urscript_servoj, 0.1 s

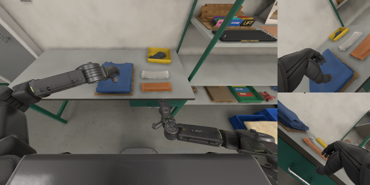R joints 25 51 -84 125 -44 -75 98, 416 -143 194, 57 1 -82, 82 1 57, 38, tips 13 14 104, 18 65 105, 3 65 105, -10 65 102, -23 67 92. L joints 71 54 -79 124 35 -66 70, 524 132 353, 19 -12 -98, -97 14 -20, 38, tips 13 -14 104, 18 -64 105, 3 -65 105, -11 -65 102, -23 -67 92. Torso joints 739. Base. Head 0 54. Camera 126 0 760, 58 0 -82, 0 -100 0
servoj([0.4382, 0.8890, -1.4614, 2.1890, -0.7640, -1.3120, 1.7059]) # right
rq_move(135) # right
set_thumb([0.013, 0.014, 0.104]) # right
set_index([0.018, 0.065, 0.105]) # right
set_middle([0.003, 0.065, 0.105]) # right
set_ring([-0.010, 0.065, 0.102]) # right
set_little([-0.023, 0.067, 0.092]) # right
servoj([1.2320, 0.9345, -1.3724, 2.1606, 0.6190, -1.1580, 1.2217]) # left
rq_move(135) # left
set_thumb([0.013, -0.014, 0.104]) # left
set_index([0.018, -0.064, 0.105]) # left
set_middle([0.003, -0.065, 0.105]) # left
set_ring([-0.011, -0.065, 0.102]) # left
set_little([-0.023, -0.067, 0.092]) # left
set_torso([0.739])
set_base([0.000, 0.000, 0.0000])
set_head([-0.0015, 0.9510])

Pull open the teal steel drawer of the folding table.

servoj([0.4363, 0.8864, -1.4630, 2.1821, -0.7679, -1.3105, 1.7099]) # right
servoj([1.2294, 0.9344, -1.3770, 2.1587, 0.6129, -1.1538, 1.2245]) # left
rq_move(134) # left
set_little([-0.023, -0.066, 0.092]) # left
set_torso([0.714])
